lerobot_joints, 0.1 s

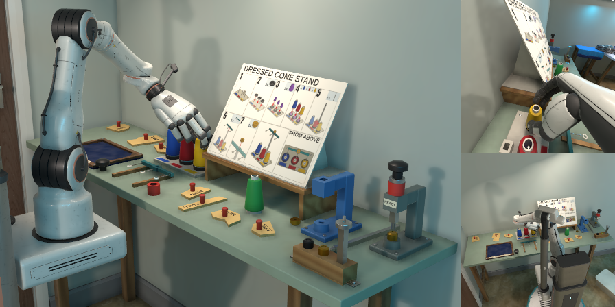R joints -34 13 108 -75 90 132, 594 117 908, 46 -9 -88, -10 -99 5, 46, tips 21 33 176, 34 100 178, 9 100 178, -14 57 94, -30 56 85. Torso joints 376. Base. Camera -618 -1506 1490, 61 74 -30, 77 -64 0
{"j1.pos": -33.7, "j2.pos": 13.2, "j3.pos": 107.8, "j4.pos": -75.3, "j5.pos": 89.8, "j6.pos": 132.2, "grip.pos": 34, "thumb_x.pos": 20.8, "thumb_y.pos": 33.0, "thumb_z.pos": 176.2, "index_x.pos": 33.8, "index_y.pos": 99.8, "index_z.pos": 177.8, "middle_x.pos": 8.8, "middle_y.pos": 100.1, "middle_z.pos": 177.8, "ring_x.pos": -13.9, "ring_y.pos": 56.9, "ring_z.pos": 93.7, "little_x.pos": -30.5, "little_y.pos": 55.8, "little_z.pos": 84.7, "t1.pos": 375.8, "forward.pos": 0.0, "left.pos": 0.0, "turn_left.pos": 0.0}

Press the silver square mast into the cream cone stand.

{"j1.pos": -33.6, "j2.pos": 11.3, "j3.pos": 106.0, "j4.pos": -75.9, "j5.pos": 93.0, "j6.pos": 128.1, "grip.pos": 34, "thumb_x.pos": 21.1, "thumb_y.pos": 32.9, "thumb_z.pos": 176.3, "index_x.pos": 33.8, "index_y.pos": 99.9, "index_z.pos": 177.8, "middle_x.pos": 8.8, "middle_y.pos": 100.2, "middle_z.pos": 177.8, "ring_x.pos": -13.9, "ring_y.pos": 56.7, "ring_z.pos": 93.3, "little_x.pos": -30.2, "little_y.pos": 55.8, "little_z.pos": 85.0, "t1.pos": 375.9, "forward.pos": 0.0, "left.pos": 0.0, "turn_left.pos": 0.0}
